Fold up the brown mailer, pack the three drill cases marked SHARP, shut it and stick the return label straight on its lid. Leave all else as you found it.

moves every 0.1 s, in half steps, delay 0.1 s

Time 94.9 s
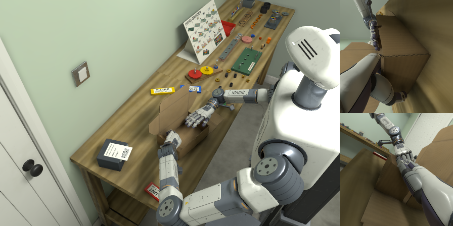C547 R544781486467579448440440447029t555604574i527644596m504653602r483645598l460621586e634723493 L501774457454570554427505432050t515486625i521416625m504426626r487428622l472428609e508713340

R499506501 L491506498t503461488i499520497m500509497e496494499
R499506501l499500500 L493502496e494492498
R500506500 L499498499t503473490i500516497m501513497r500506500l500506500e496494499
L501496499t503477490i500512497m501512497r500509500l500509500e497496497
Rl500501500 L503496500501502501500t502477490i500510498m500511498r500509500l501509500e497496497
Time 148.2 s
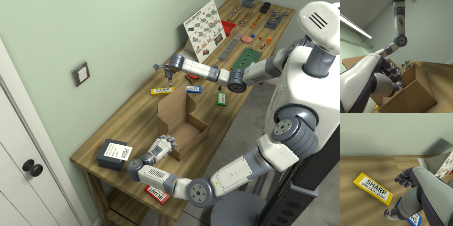C547 R500756558500600499481501598071t515504625i521590626m504590626r488591622l472592608e585717514 L508757439545563563449576459003t515462624i521445626m504444625r488444622l472441609e534715362

R476574506
R499556499
R501524499
R501504499
hold
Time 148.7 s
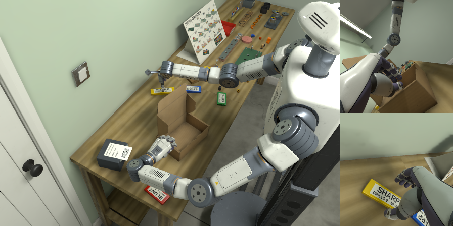C547 R492768560500600499485501599071t515504625i521590626m504590626r488591622l472592608e576710512 L508757439545563563449576459003t515462624i521445626m504444625r488444622l472441609e534715362

hold
hold
hold
R503498497
R505496497
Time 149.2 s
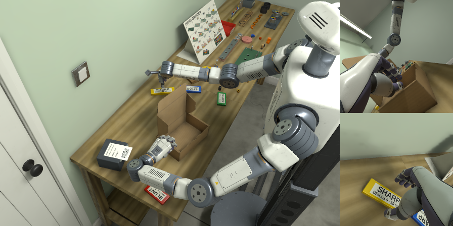C547 R492768560500600500485500599071t515504625i521590626m504590626r488591622l472592608e576710511 L508757439545563563449576459003t515462624i521445626m504444625r488444622l472441609e534715362

hold
hold
hold
R497528500501502499500t500501500r500499500l500499500
R496552502501504499500t500506500i500497500m500498500r500495500l500495501
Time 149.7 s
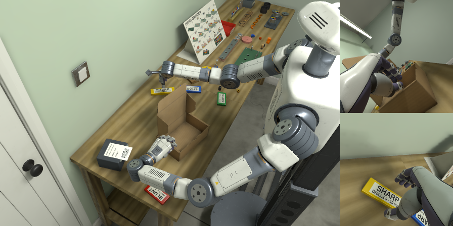C547 R493768559500600500485500599071t515504625i521590626m504590626r488591622l473592608e578711512 L508757439545563563449576459003t515462624i521445626m504444625r488444622l472441609e534715362

R497558500t500504500i500496500m500495500r500496500l500495501
R499544501t500509500i500491500m500490500r500491500l500491501
R500528500t500510500i500489500m500488500r500489500l500487500
R500512500t500510500i500489500m500488500r500488500l500489500
R500504500t500509500m500495500r500495500l500497500
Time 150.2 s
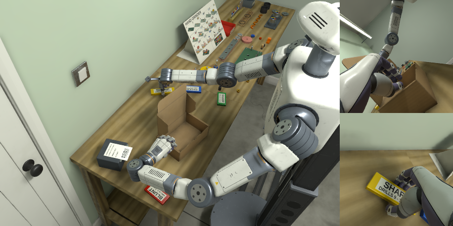C547 R493779560500600500486500599049t515515625i521579626m504579626r488579622l473578609e572707509 L508757439545563563449576459003t515462624i521445626m504444625r488444622l472441609e534715362

Rt500503500i500494500m500494500r500495500l500498500
Rt500502499i500497499m500498499r500494499l500496500
Rt501512497i500493498m500496498
Rt502524494i500489497m500495498r500497499
R500476500t502526494i500489498m500495499
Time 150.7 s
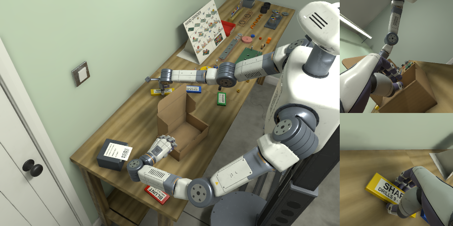C547 R493779560500600500486500599042t515517624i521573625m504574625r488572622l472573609e572706509 L508757439545563563449576459003t515462624i521445626m504444625r488444622l472441609e534715362

R500432500t501526494i500487498m500493499r500497499l500498500
R507402498i500486498
R524400492500498500500m500492498
R553424480500492500500t500523494r500497499
R583456470500486500500t500521495i499487497m501493498
